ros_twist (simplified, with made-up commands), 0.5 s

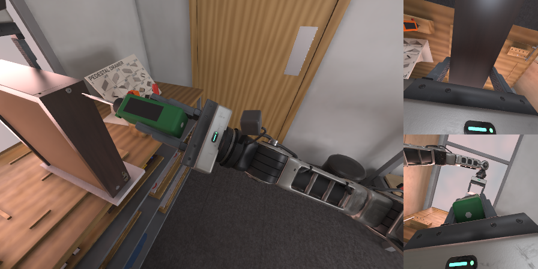R 342 52 400, 27 89 36, 75 -43 50, 42. L 520 386 411, 2 3 -100, -88 47 -1, 87. Base. Camera 124 -8 541, 75 -8 -66, -10 -99 0

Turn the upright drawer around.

right_twist: {linear: {x: -0.027, y: -0.051, z: -0.001}, angular: {x: 0.00, y: 0.00, z: 0.00}}
right_gripper: {position: 0.032}
left_twist: {linear: {x: -0.002, y: -0.004, z: 0.039}, angular: {x: 0.00, y: 0.00, z: 0.00}}
left_gripper: {position: 0.066}
cmd_vel: {linear: {x: 0.000, y: 0.000}, angular: {z: 0.000}}
